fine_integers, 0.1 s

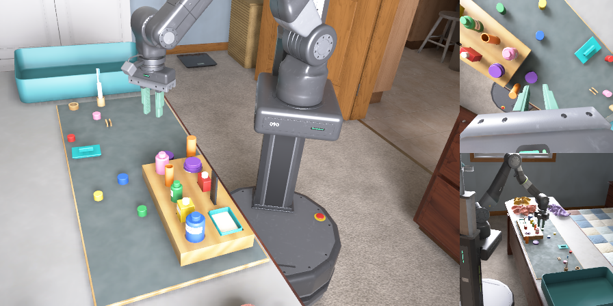R 298 -404 883, 0 0 -100, -30 -95 0, 27. Base. Camera 1246 -162 1400, -83 -3 -55, -8 99 8
29785,-40413,88302,-31004,4797,-52,2659,0,0,0

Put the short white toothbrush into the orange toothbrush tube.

25778,-43774,88431,-30646,6679,-45,2359,-15,-5,0
